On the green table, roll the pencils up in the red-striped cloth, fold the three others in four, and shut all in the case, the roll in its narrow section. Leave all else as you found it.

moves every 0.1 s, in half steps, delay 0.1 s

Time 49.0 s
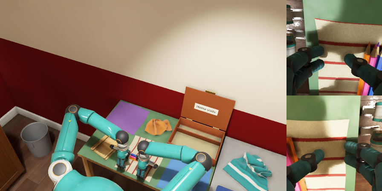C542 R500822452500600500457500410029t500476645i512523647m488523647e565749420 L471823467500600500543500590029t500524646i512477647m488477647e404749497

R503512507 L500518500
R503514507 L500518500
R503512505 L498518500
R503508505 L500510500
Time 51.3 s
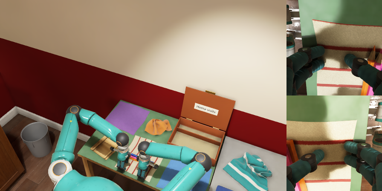C542 R500826454500600500457500410027t500477645i512522646m488522646e565751421 L471827467500600500543500590027t500523646i512478647m488479647e404750498

Rt500505500i500496500m500496500 Lt500495500i500505500m500505500
Rt500505500i500496500m500496500 Lt500495500i500505500m500505500
Rt500505500i500496500m500496500 L500504500t500495500i500504500m500505500
Rt500505500i500496500m500496500 Lt500495500i500504500m500505500
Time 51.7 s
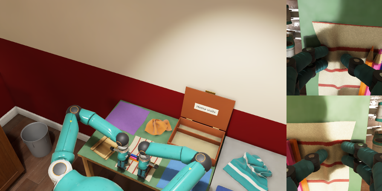C542 R500826454500600500457500410017t500483646i512517646m488517646e565751421 L471827467500600500543500590015t500517646i512484646m488484646e404750498

Rt500505500i500496500m500496500 Lt500495500i500504500m500505500
R500500500t500505500i500496500m500496500 L500506500t500495500i500504500m500504500
Rt500505500i500496500m500496500 Lt500495500i500504500m500504500
R500502500t500506500i500495500m500495500 L498506500500500502500t500495500i500504500m500504500
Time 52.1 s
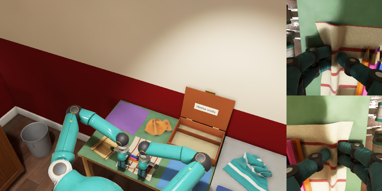C542 R500826454500600500457500410008t500488646i512513646m488513646e565751421 L471827467501600500543499590005t500511645i512489646m488490646e404750498

Rt500505500m500495500 Lt500495500i500504500m500504500
Rt500506500i500495500m500495500 L499504498t500495500i500504500m500504500
Rt500506499i500495500m500495500 Lt500495500i500504500m500504500
Rt500501499i500494500m500495500 L498506500t500495500i500504500m500504500
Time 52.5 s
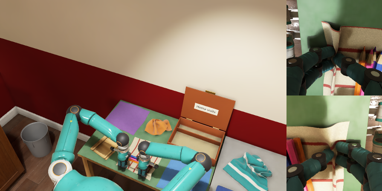C542 R500825454500600500457501410000t500491647i512510647m488507647e565751421 L471827467500600501543499590000t500507646i512493646m488493647e405750498

R500502500i500493499m500495500 L498506500t500500499i500504500m500505500
R500502500i500498499m500495500 Li500505500m500506500
Rt500505498i500496498m500499499 L498506500t500500499i500506499m500501499
Rt500512495i500492496m500495497 Lt500497499i500501499m500502499
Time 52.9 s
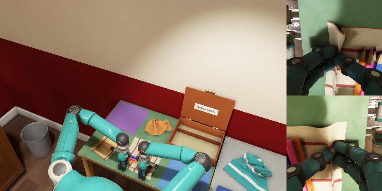C542 R500826454500600500457500410000t500490646i512507647m488503647e565751421 L471827467500600500543500590000t500509646i512496647m488496647e405750498

Rt500517492i500488494m500491494 Lt500490496i500505497m500506497
Rt500518491i500487494m500488494 Lt500484493i500510495m500511495
L498504500t500481490i500513493m500514493
Li500513494
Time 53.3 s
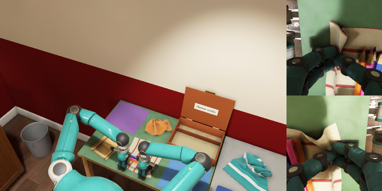C542 R500826454500600500457500410000t500493645i512505646m488503646e565751421 L471827467500600500543500590000t500507646i512496646m488495647e405750498

R500502500 Lt500482491
L498506500
hold
hold
hold
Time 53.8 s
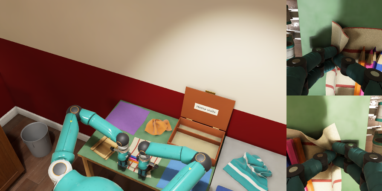C542 R500826454500600500457500410000t500493645i512505646m488503646e565751421 L471827467500600500543499590000t500507645i512496646m488495646e405750498

hold
hold
R500502500
L498504500
hold
L498506500
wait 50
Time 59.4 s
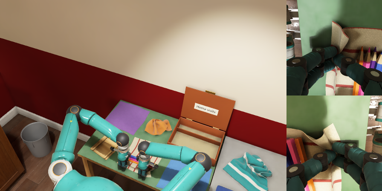C542 R500826454500600500457500410000t500494645i512505646m488503646e565751421 L471827467500600500543499590000t500507646i512496646m488495647e405750498

hold
R502496500 L498500500
R501488502 L500492502
R503480505 L501484504
R505474505 L501476506
R508472510 L502476509
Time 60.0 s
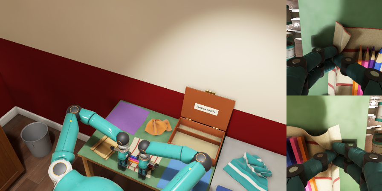C542 R501823455500600500457500410000t500494645i512505646m488503646e566750420 L471825468500600500543500590000t500507646i512496646m488495647e404749497

R509474514 L503478513
R510480519 L506480518
R511482523 L508484520
R513486524 L509488523
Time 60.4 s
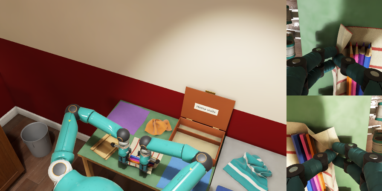C542 R502817458500600500457500410000t500494645i512505646m488503646e565748419 L472820470500600500543500590000t500507646i512496646m488495647e403747497

R514488526 L509490523
R514492526500500498500 L509492525
R514498528 L509496525
R514504528e497498503 L511502525
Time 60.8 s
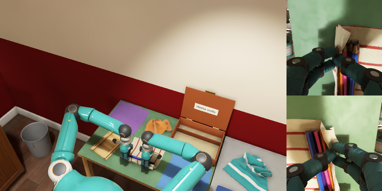C542 R505815464500600500457500410000t500494645i512505646m488503646e565748420 L475818475500600500543500590000t500507646i512496646m488495647e404747497

R516506528 L510506527
R514510526 L510508527
R512514526 L509510525
R513516522 L508514520
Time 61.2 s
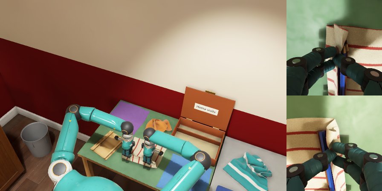C542 R508817470500600500457500410000t500494645i512505646m488503646e564749422 L477819481500600500543500590000t500507646i512496646m488495647e405749497

R510518517 L506514518
R507516512 L505512514
R506510508 L502510509
L501506506
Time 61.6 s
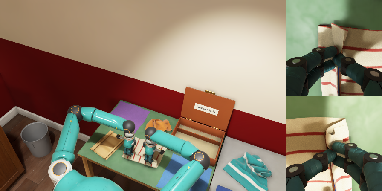C542 R509819473500600500457500410000t500494645i512505646m488503646e564751423 L479821484500600500543500590000t500507646i512496646m488495647e406751498

R502504500
R502502500
R502502500
hold
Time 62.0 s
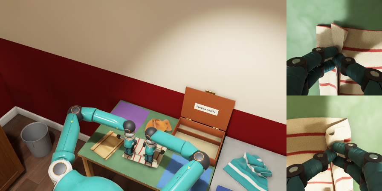C542 R510820473500600500457500410000t500494645i512505646m488503646e564752423 L479822484500600500543500590000t500507646i512496646m488495647e406751498

hold
hold
hold
hold
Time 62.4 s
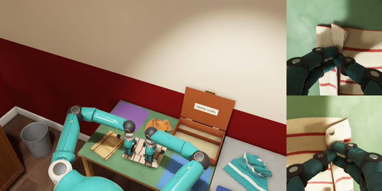C542 R510820473500600500457500410000t500494645i512505646m488503646e564752423 L479822484500600500543500590000t500507646i512496646m488495647e406751498

hold
hold
hold
hold
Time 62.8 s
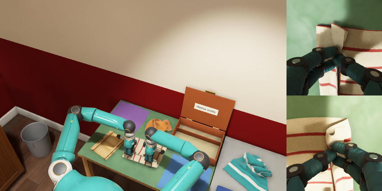C542 R510820473500600500457500410000t500494645i512505646m488503646e564752423 L479822484500600500543500590000t500507646i512496646m488495647e406751498

hold
hold
hold
hold
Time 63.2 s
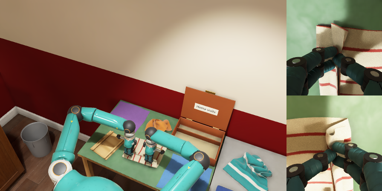C542 R510820473500600500457500410000t500494645i512505646m488503646e564752423 L479822484500600500543500590000t500507646i512496646m488495647e406751498

hold
hold
hold
hold
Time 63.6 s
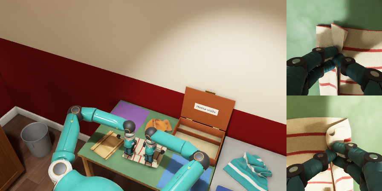C542 R510820473500600500457500410000t500494645i512505646m488503646e564752423 L479822484500600500543500590000t500507646i512496646m488495647e406751498

hold
hold
hold
hold
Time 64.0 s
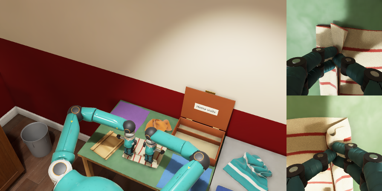C542 R510820473500600500457500410000t500494645i512505646m488503646e564752423 L479822484500600500543500590000t500507646i512496646m488495647e406751498

hold
hold
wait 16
R504500501t500515492i500489495m500489495 Lt500483491i500512494m500513494
R503500503t500507495i500496497m500497497 L499500504t500492495i500504497m500505497
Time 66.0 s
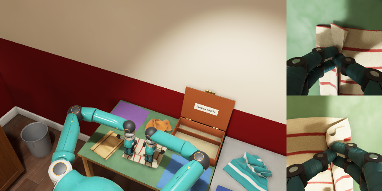C542 R510820473500600500457500410000t500494645i512505646m488503646e564752423 L479822484500600500543500590000t500507646i512496646m488495647e406751498

R504500507t500492499i500509500m500510500 L501500506t500507498i500490499m500491499
R506502508t500483501i500517501m500519501 L502500509t500516500i500482500m500483500
R506500510t500481501i500519501m500520501 L504500511t500518501i500481501m500481501
R504498511t500487501i500512501m500513501 L506498510t500513501i500487501m500487501
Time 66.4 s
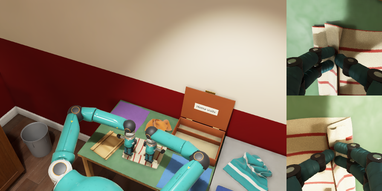C542 R511820475500600500457500410014t500484645i512515646m488515646e564752423 L479822486500600500543500590013t500516645i512485646m488486646e406751498

R505496514t500495500 L505494512t500505500
R507494514m500501500 L507492514t500501500i500499500m500499500
R507494514 L508494516
R508494518 L510496519e507492497
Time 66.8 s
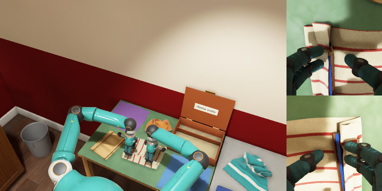C542 R512819478500600500457500410031t500475645i512523647m488523647e563752424 L481821489500600500543500590030t500524645i512477646m488477647e407751498

R513492524 L512494526
R515490530 L517490531
R517492533 L518490535
R518492535e490496508 L518492537
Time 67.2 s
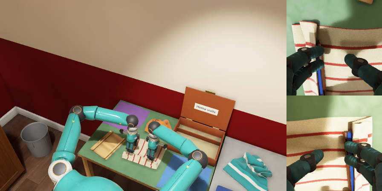C542 R515817483500600500457500410031t500475645i512523647m488523647e561752426 L484819495500600500543500590030t500524645i512477646m488477647e410750497

R518496535 L518494535
R518498535 L520498536
R518506535 L520504538
R517512533 L518510537
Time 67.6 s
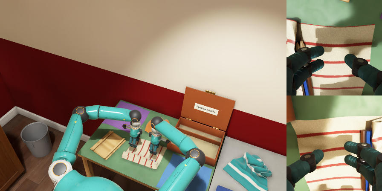C542 R519816491500600500457500410030t500475645i512523647m488523647e559753428 L488818503500600500543500590030t500524645i512477646m488477647e414752497

R515512530 L515512532
R514512528 L514514528
R509510521 L511510521
R505508514 L507508514
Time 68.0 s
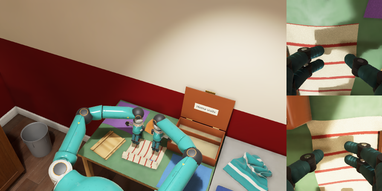C542 R522819497500600500457500410030t500475645i512523647m488523647e556756431 L492821509500600500543500590030t500524645i512477646m488477647e418755497

L503504507
R502500500
hold
hold
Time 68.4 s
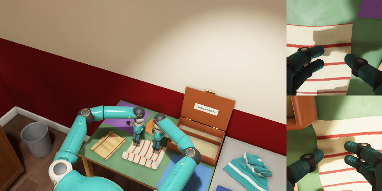C542 R523819498500600500457500410030t500475645i512523647m488523647e556756432 L492822511500600500543500590030t500524645i512477646m488477647e419755497

hold
hold
hold
hold
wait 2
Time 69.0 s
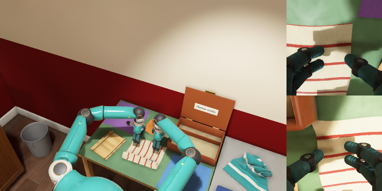C542 R523819498500600500457500410030t500475645i512523647m488523647e556756431 L492821511500600500543500590030t500524645i512477646m488477647e419755497

hold
hold
hold
hold
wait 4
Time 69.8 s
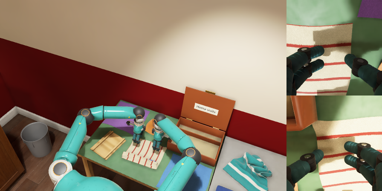C542 R523819498500600500457500410030t500475645i512523647m488523647e556756431 L492821511500600500543500590030t500524645i512477646m488477647e419755497

R496496493 L498494491
R492490484 L494488480
R488482474e512482484 L490480471
R483480467e513474480 L488478462
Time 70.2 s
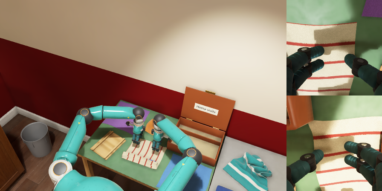C542 R521817495500600500457500410030t500475645i512523647m488523647e557754430 L491819507500600500543500590030t500524645i512477646m488477647e417753497

R481482460500498500500e515480481 L488480456
R481486457 L486486456498498500500
R479490458500496500500 L484490453498496500500
R478498456500494500500 L482498453500494502500
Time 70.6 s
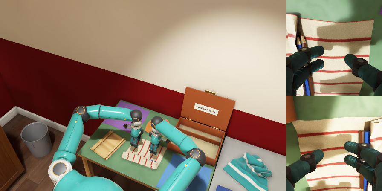C542 R517814486501600501459501409030t500475645i512523647m488523647e561751426 L488816497500600500542500591030t500524645i512477646m488477647e413750497

R478500456500494500500 L482500453500492500500
R479502458498494501500 L482502453500494500500
R484512465498494501500 L484512461500496500500e490494500
R488522473e505500495 L490522473e496498499
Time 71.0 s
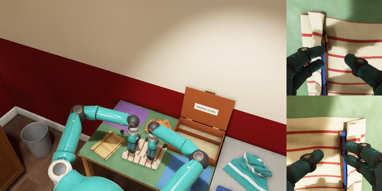C542 R512815477500600501463501407030t500475645i512523647m488523647e563751423 L484817487500600501537499593030t500524645i512477646m488477647e410748497

R492522484 L495524486498498501500
R495516495 L497518495
R500512500
L500504500
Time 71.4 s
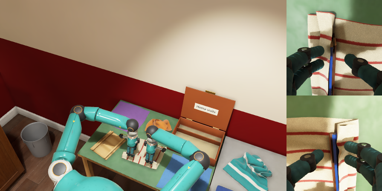C542 R511819475500600500463500407030t500475645i512523647m488523647e564751423 L483821485500600500537500593030t500524645i512477646m488477647e410749497

R500500500
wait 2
R500502500 L500502500
R500504500 L500504500
R500508498 L500508500
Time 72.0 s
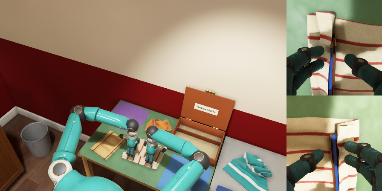C542 R511820475500600500463500407030t500475645i512523647m488523647e564752423 L483821485500600500537500593030t500524645i512477646m488477647e410750497

R500512498 L500512500
R500512500 L500512500
R498512500 L500512500
R498510500 L500508500
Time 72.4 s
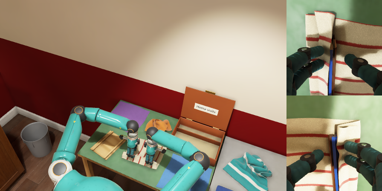C542 R511822475500600500463500407030t500475645i512523647m488523647e564753423 L483824485500600500537500593030t500524645i512477646m488477647e410751497

R500506498 L500506500
hold
hold
R500500502
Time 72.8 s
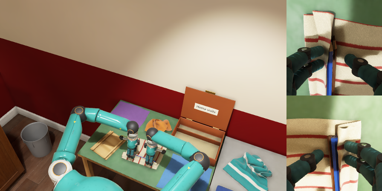C542 R511823475500600500463500407030t500475645i512523647m488523647e564753423 L483824485500600500537500593030t500524645i512477646m488477647e410751497

R501500504
R503500507 L501498502
R504498507 L503496505
R504496507 L503494505
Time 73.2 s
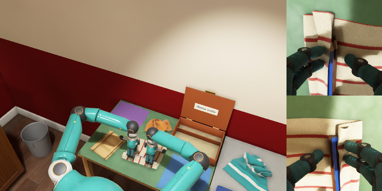C542 R512823476500600500463500407031t500475645i512523647m488523647e564754423 L483824486500600500537500593030t500524645i512477646m488477647e411751497

R503494507 L503494505
R503494507 L503494507
R504494507 L503494507
R504494509 L503496507
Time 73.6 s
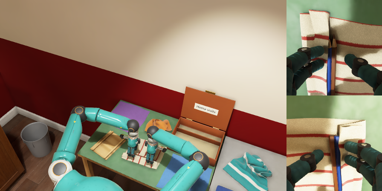C542 R512821478500600500463500407031t500475645i512523647m488523647e563753424 L484823487500600500537500593030t500524645i512477646m488477647e411751497

R504496509 L503496507
R504498507 L504496509
R504498507 L504496509
R504498509 L504498507
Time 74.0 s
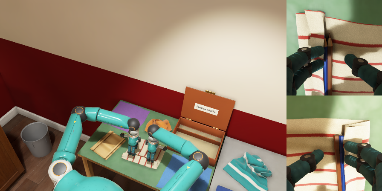C542 R513821479500600500463500407031t500475645i512523647m488523647e563753424 L485822489500600500537500593030t500524645i512477646m488477647e411751497

R504500509 L504500507
R502500509 L504502509
R503500507 L503502507
R503500505 L501502504
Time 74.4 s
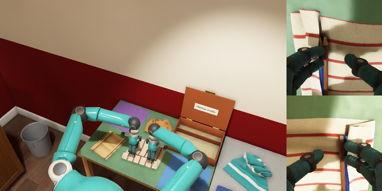C542 R514820481500600500463500407031t500475645i512523647m488523647e563754425 L486822491500600500537500593030t500524645i512477646m488477647e412751497

R501502502 L501502502
R501502502 L501500502
hold
hold
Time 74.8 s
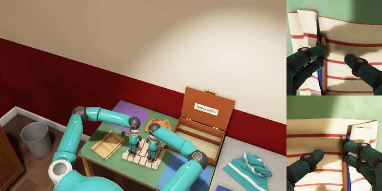C542 R514821482500600500463500407031t500475645i512523647m488523647e562754425 L486822491500600500537500593030t500524645i512477646m488477647e412752497

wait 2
R497496497 L499498496
R496494493 L496496491
R495494488 L493496486
R493496484 L492496484
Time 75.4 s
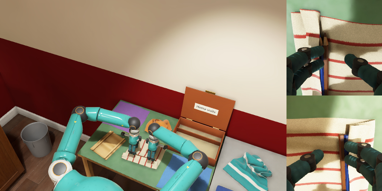C542 R514820480500600500463500407031t500475645i512523647m488523647e563753424 L485822489500600500537500593030t500524645i512477646m488477647e411751497

R493500484 L492500482
R493506486e503494495 L492504482
R495512488 L493510486
R496514493 L496514493
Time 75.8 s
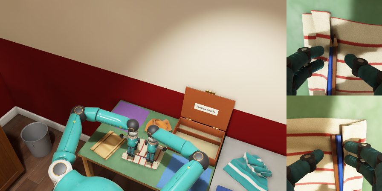C542 R512821477500600501463501407031t500475645i512523647m488523647e563753424 L483822486500600500537500593030t500524645i512477646m488477647e410751497

R499514498 L499514498
R500510500 L500510500
L500506500
hold
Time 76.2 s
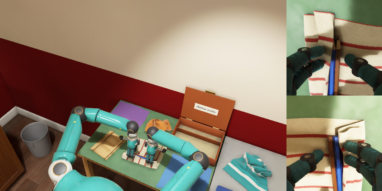C542 R512823477500600500463500407030t500475645i512523647m488523646e563754424 L483824485500600500537500593030t500524645i512477646m488477647e410752497

hold
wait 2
L500502500
Rm500501501
L500502500
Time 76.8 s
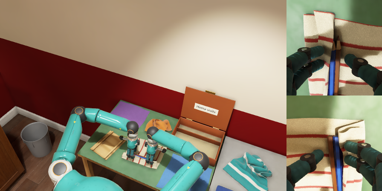C542 R512823477500600500463500407030t500475645i512523647m488523646e564754424 L483825485500600500537500593030t500524645i512477646m488477647e410752498

hold
L501502502
R503504503 L503502505
R504504507 L503502507
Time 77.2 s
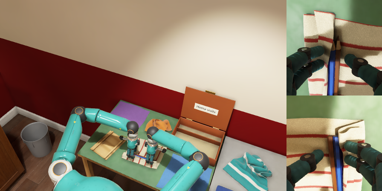C542 R512823477500600500463500407030t500475645i512523647m488523647e564754424 L483825486500600500537500593030t500524645i512477646m488477647e411752498

R504502509 L504502509
R504502509 L504500509
R504502507 L504500509
R504502507 L504500509
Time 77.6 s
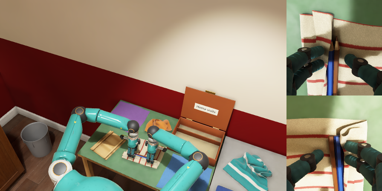C542 R513823479500600500463500407031t500475645i512523647m488523647e563754424 L484825488500600500537500593030t500524645i512477646m488477647e411753498

R504502509 L504500509
R506502510 L504500509
R506502510 L504500509
R504502509 L506500510
